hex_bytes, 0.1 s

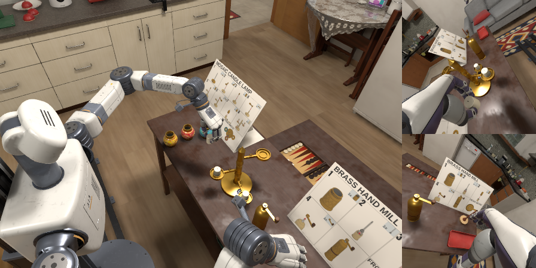R 188 733 258, 0 100 0, 98 0 21, 96, tips 15 -12 123, 21 106 124, 4 106 125, -13 107 122, -28 104 102. L 36 836 782, -1 100 0, -75 -1 66, 20, tips 15 -28 124, 24 -64 126, 6 -63 125, -10 -42 56, -22 -42 51. Base. Camera 1044, 0 72 69, 100 0 0

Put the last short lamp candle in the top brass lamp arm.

80080080080080080000080080080080080080080080080080080080080080080079D70478D8087FE7CFF188077ED7F3800800800800800800800800800800800800800800800
